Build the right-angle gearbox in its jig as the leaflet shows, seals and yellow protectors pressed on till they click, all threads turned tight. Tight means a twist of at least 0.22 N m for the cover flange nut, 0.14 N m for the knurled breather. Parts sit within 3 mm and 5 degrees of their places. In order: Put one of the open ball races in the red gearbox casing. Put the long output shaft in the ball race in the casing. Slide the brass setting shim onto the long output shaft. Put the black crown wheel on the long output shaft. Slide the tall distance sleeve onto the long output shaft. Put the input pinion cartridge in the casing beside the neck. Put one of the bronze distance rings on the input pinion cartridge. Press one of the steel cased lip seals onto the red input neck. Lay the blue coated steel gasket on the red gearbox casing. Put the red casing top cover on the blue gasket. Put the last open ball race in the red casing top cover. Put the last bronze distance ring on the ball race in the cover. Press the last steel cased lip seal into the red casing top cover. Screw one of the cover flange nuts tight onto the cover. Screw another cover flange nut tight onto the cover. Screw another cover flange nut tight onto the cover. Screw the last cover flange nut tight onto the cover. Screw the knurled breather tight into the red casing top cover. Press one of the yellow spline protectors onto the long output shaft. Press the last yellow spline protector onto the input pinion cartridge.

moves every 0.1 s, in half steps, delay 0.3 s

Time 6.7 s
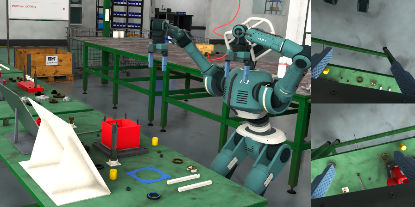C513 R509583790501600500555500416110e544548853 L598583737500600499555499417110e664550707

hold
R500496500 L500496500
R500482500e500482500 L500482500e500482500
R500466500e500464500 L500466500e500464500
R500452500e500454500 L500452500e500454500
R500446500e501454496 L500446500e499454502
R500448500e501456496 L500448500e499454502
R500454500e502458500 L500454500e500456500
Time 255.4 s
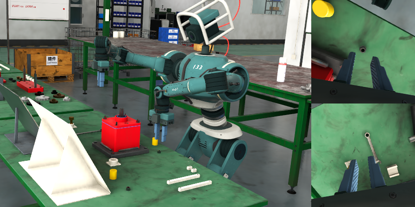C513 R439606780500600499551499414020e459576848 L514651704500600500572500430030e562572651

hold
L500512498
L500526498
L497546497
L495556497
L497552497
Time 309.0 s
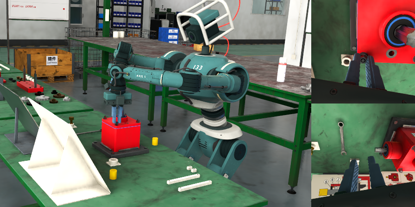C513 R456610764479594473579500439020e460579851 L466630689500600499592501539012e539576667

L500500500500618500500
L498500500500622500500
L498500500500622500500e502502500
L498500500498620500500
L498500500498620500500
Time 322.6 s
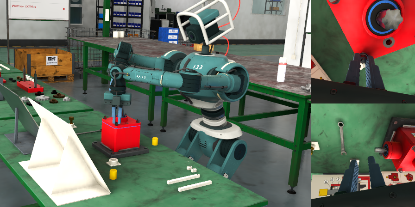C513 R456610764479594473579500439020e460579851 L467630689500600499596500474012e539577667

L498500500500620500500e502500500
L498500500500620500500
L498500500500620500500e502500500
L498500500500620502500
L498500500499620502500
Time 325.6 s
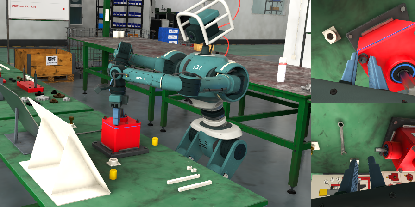C513 R456610764479594473579500439020e460579851 L466630689500600500507500600020e538579667

L500500500500380500500
L500500500500380500500
L500500500500380500500e500496500
L500500500500380500500
L500500500500380500500
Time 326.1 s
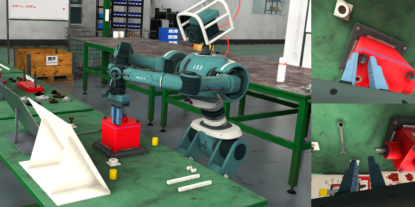C513 R456610764479594473579500439020e460579851 L466630689500600500418500557020e538579667

L500500500502380500500
L500500500502380500500e500494500
L500500500500380500500
L500500500500380500500
L500500500500380500500
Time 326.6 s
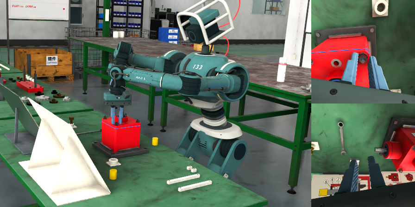C513 R456610764479594473579500439020e460579851 L466630689500600500412500453020e538578667

L500500500500380500500e502496500
L500500500500380500500
L500500500502380500500
L500500500502380500500e502496500
L500500500500380500500
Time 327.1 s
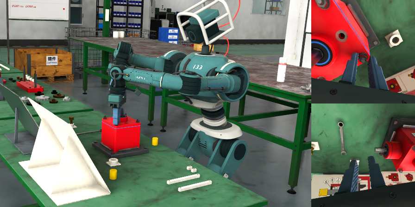C513 R456610764479594473579500439020e460579851 L466630689499600499501499400020e538578667

L500500500500380500500
L500500500500380502500
L500500500500380500500e504496499
L500500500502380500500
L500498500502388500500
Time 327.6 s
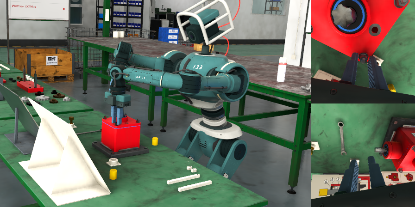C513 R456610764479594473579500439020e460579851 L466631689500600499589500455020e538578667

L500500500500428500500e502496500
hold
hold
L500500500500500500500
hold
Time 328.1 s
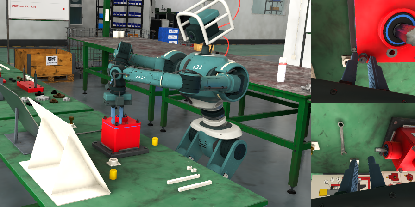C513 R456610764479594473579500439020e460579851 L466630689500600499592500538020e538577667

hold
L500500500500500500480
hold
hold
hold
L500500500500508500500
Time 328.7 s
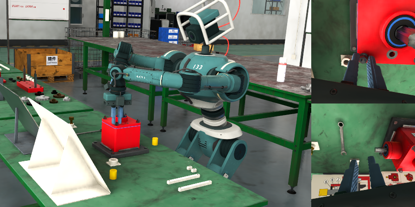C513 R456610764479594473579500439020e460579851 L466630689500600499592500539012e538577667

L500500500500550500500
L500500500500594500500e500500500
L500500500500616500500
L500500500500618500500
L498500500500620500500e502502500
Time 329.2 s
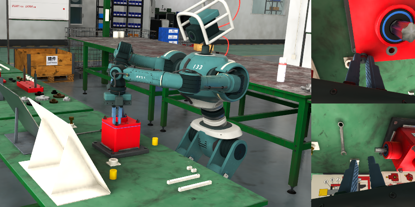C513 R456610764479594473579500439020e460579851 L467630689500600499600500505012e538577667

L498500500500620500500
L498500500499620502500
L498500500499620502500e503500497
L498500500500620500500
L498500500500620500500
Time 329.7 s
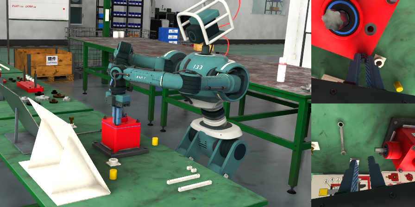C513 R456610764479594473579500439020e460579851 L467630689500600500551500414012e539578666

L498500500500620500500e502502500
L498500500500620500500
L498500500500620502500
L499500502499620502500e498496500
L499500502499620502500
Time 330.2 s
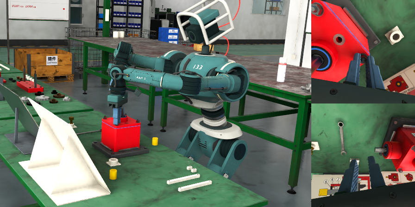C513 R456610764479594473579500439020e460579851 L467631689500600500447500415012e539578666

L499500502500620500500
L499500502500620500500
L499500502500620500500e499498502
L499500502500620500500
L500500502500620500500
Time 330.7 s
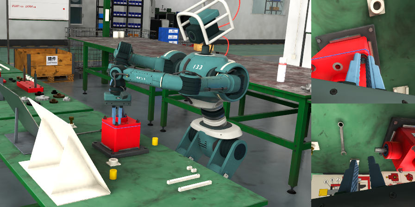C513 R456610764479594473579500439020e460579851 L467631689500600500400500507012e538579667

L500500502500622500500e500500500
L500500502500622502500
L500500502500622502500
L500500502500612500500e500500500
L500500502500574500500
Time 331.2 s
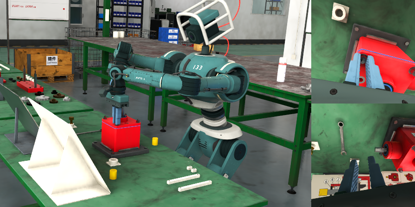C513 R456610764479594473579500439020e460579851 L466631689500600500460500592012e538579667

L500500500500532500500
hold
hold
L500500500500502500510
L500500500500502500507
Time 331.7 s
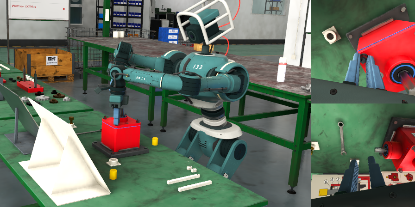C513 R456610764479594473579500439020e460579851 L466631689500600500512500599012e538579667

hold
L500500500
hold
hold
L500500500500500500480
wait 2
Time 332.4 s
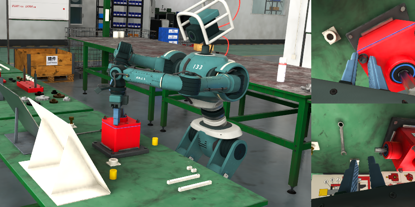C513 R456610764479594473579500439020e460579851 L466631689500600500513500599019e538579667

hold
L500500500500502500500
L500500500500504500500
L500500500500506500500
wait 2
L500500500500504500510
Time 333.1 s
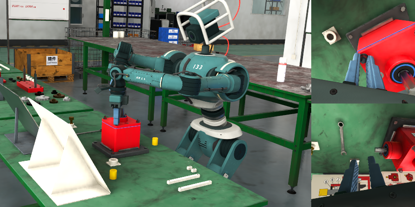C513 R456610764479594473579500439020e460579851 L466631689500600500513500599012e538579667

L500500500500504500507
hold
hold
hold
hold
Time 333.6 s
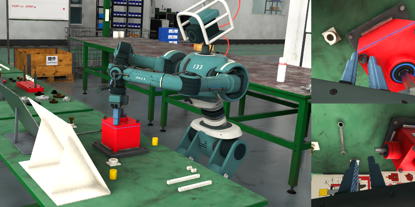C513 R456610764479594473579500439020e460579851 L466631689500600500515500599020e538579667

R487506505500504498522 L500486500
R470512511501512496500 L502472500500494500500
R446522523504522489500 L511458493500464500500
R427528529505530485500 L525454484500432500500
R408536538506538482500 L541458472500406500500e538476469
R397542542508542482500 L554466467502390500500e547476462
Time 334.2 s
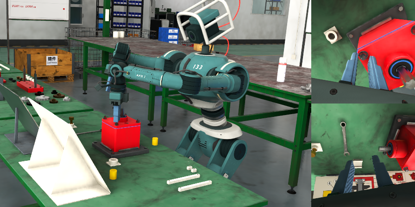C513 R450612767481595476574498433042e461580852 L467626689500600500505500600020e539577666

R395546543508544482500 L559472462502386500500
R395548543510544483500e489508478 L561476461501384498500
R395548541511544485500e484502467 L561478461501384498500
R396550541511544487500 L563482461501384498500
R408552538512542489500 L562484459500384498500
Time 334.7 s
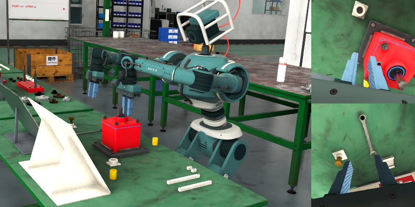C513 R426622776490599486547492412042e460583852 L479617681499600500428499569020e549573659

R423550532510536491500 L560484459500384498500
R449540520509526494500 L562484459502384500500e562488477
R472530511506516499500 L562486459502384500500
R488514503502508501500 L562486459502384500500
L563488461501386498500
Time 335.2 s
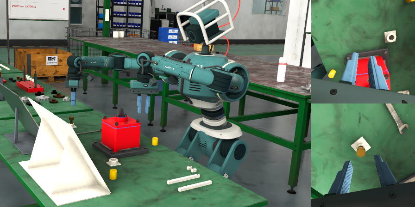C513 R402636785500600499510499400042e455586839 L497612670499600500408499461020e569570649

L562488459501386498500
L562488459501384498500e564496491
R500500500 L562488459501384498500e567492495
L559490462500388498500
L548492468500410498500
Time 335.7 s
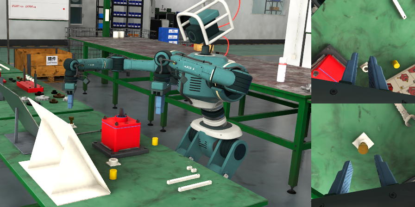C513 R401638786500600500506500400042e455586838 L512609660499600500477500403020e583570646

L534494478500436500500
L516496490500466500500
L505498497
hold
hold
